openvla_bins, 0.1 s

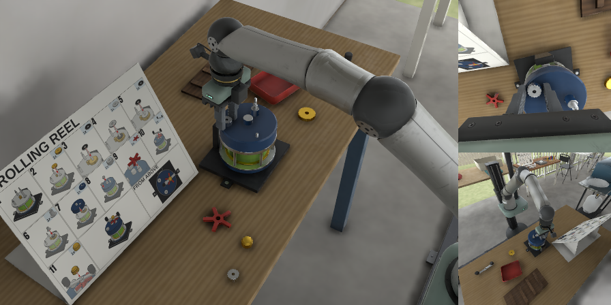R -6 -76 1316, -1 68 73, 62 -57 53, 32. Camera 1056, 1 -68 -74

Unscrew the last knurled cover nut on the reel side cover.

128 128 128 128 129 129 0
